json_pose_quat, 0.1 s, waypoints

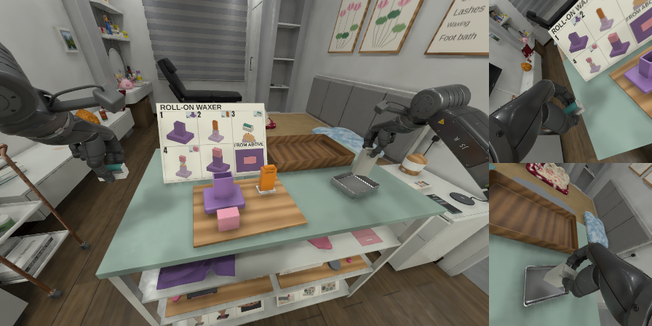R 516 -621 166, 0 0 -100, 89 -45 0, 18, tips 15 31 123, 24 64 125, 7 64 124, -10 43 56, -22 41 51. L 521 149 204, 0 0 -100, -100 4 0, 18, tips 16 -30 124, 24 -64 125, 7 -63 125, -10 -43 56, -22 -42 51. Camera 170 -30 428, 79 -27 -55, -29 -95 5
{"right": {"position": [0.516, -0.621, 0.166], "rotation": [0.001, 0.852, 0.524, -0.001], "gripper": 0.018, "thumb": [0.015, 0.031, 0.123], "index": [0.024, 0.064, 0.125], "middle": [0.007, 0.064, 0.124], "ring": [-0.010, 0.043, 0.056], "little": [-0.022, 0.041, 0.051]}, "left": {"position": [0.521, 0.149, 0.204], "rotation": [0.001, 0.692, -0.722, 0.000], "gripper": 0.018, "thumb": [0.016, -0.030, 0.124], "index": [0.024, -0.064, 0.125], "middle": [0.007, -0.063, 0.125], "ring": [-0.010, -0.043, 0.056], "little": [-0.022, -0.042, 0.051]}}

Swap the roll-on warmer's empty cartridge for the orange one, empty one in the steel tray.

{"right": {"position": [0.516, -0.620, 0.166], "gripper": 0.003, "thumb": [0.018, 0.060, 0.111], "index": [0.021, 0.047, 0.119], "middle": [0.005, 0.051, 0.118], "ring": [-0.011, 0.043, 0.055], "little": [-0.021, 0.041, 0.052]}, "left": {"rotation": [-0.002, 0.692, -0.722, 0.000], "gripper": 0.003, "thumb": [0.018, -0.055, 0.115], "index": [0.022, -0.052, 0.121], "middle": [0.006, -0.050, 0.119], "little": [-0.021, -0.041, 0.052]}}
